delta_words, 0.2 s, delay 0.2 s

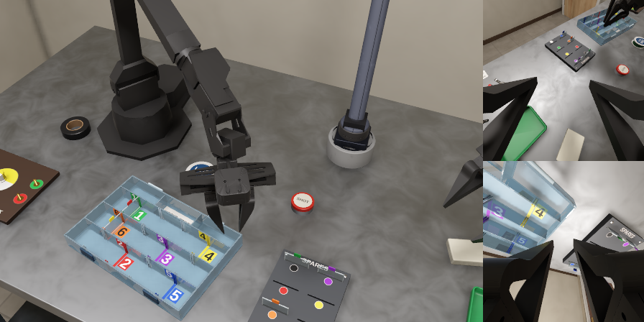R -26 635 490, 5 94 -35, 99 0 14, 25. L 320 554 436, -73 64 -23, -30 0 95, 66. Camera 728, -1 70 71, 100 1 0

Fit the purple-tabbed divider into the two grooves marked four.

R right 73 up 3 near 22 tipnear 2 cw 15 tipleft 1 close 1 L right 0
